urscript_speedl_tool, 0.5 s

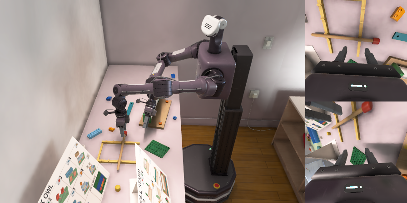R -55 1079 1179, -26 73 -63, 11 67 73, 55. L -184 1067 1117, 5 99 -10, 7 10 99, 56. Base. Camera 1177, 0 60 80, 100 1 0

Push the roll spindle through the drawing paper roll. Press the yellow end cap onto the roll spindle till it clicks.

speedl(in_tool([0.064, 0.009, 0.017, -0.13, 0.04, 0.72]), a=5) # right
rq_move(127) # right
speedl(in_tool([0.030, -0.136, 0.014, 0.27, 0.09, -0.65]), a=5) # left
rq_move(125) # left
set_base([0.000, 0.000, 0.000])
